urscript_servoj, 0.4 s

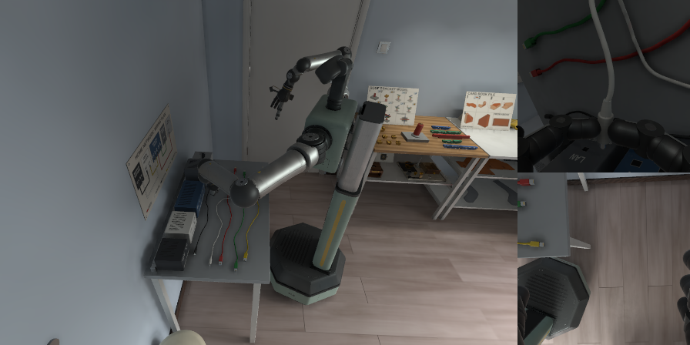R joints -9 118 33 141 -64 21 -134, 411 -275 310, 30 13 -95, 43 -90 0, 126, tips 0 -75 145, 23 74 147, 0 74 147, -23 74 147. L joints 78 72 -93 105 -51 19 33, 497 262 90, 10 -59 -80, 9 81 -59, 4, tips 0 12 128, 23 -79 145, 0 -10 130, -23 -78 145. Torso joints 679. Base. Camera -70 1124 1016, 29 -72 -63, -91 -41 5
servoj([-0.1589, 2.0656, 0.5720, 2.4576, -1.1185, 0.3593, -2.3306]) # right
rq_move(0) # right
set_thumb([0.000, -0.075, 0.145]) # right
set_index([0.023, 0.074, 0.147]) # right
set_middle([0.000, 0.074, 0.147]) # right
set_ring([-0.023, 0.074, 0.147]) # right
servoj([1.3588, 1.2508, -1.6232, 1.8400, -0.8919, 0.3371, 0.5698]) # left
rq_move(246) # left
set_thumb([0.000, 0.012, 0.128]) # left
set_index([0.023, -0.079, 0.145]) # left
set_middle([0.000, -0.010, 0.130]) # left
set_ring([-0.023, -0.078, 0.145]) # left
set_torso([0.679])
set_base([0.000, 0.000, 0.0000])

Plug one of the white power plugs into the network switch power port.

servoj([-0.1612, 2.0679, 0.5724, 2.4565, -1.1173, 0.3583, -2.3301]) # right
servoj([1.2367, 1.4514, -1.6118, 1.8237, -0.7181, 0.4429, 0.6714]) # left
rq_move(255) # left
set_thumb([0.000, -0.006, 0.114]) # left
set_index([0.023, -0.078, 0.145]) # left
set_middle([0.000, 0.020, 0.103]) # left
